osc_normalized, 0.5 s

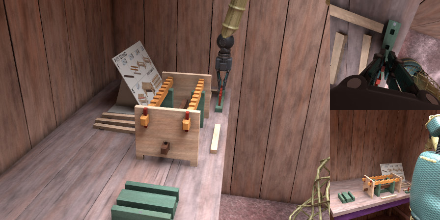R 563 -547 73, 0 0 -100, -100 6 0, 9. Base. Camera 611 1066 621, 14 -91 -40, -99 -16 0

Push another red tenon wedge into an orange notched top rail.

[0.078, 0.061, 0.415, -0.002, 0.021, 0.000, 1.00, 0.000, 0.000, 0.000]
